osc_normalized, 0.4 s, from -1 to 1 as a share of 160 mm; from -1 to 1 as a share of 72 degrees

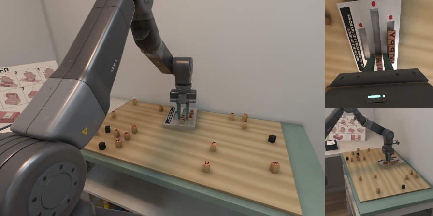R 664 -160 48, 0 0 -100, -1 -100 0, 25. Camera -87 -232 423, 89 20 -41, 20 -98 -4

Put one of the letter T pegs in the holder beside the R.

[-0.059, 0.124, 0.153, 0.000, 0.000, -0.047, 0.56]
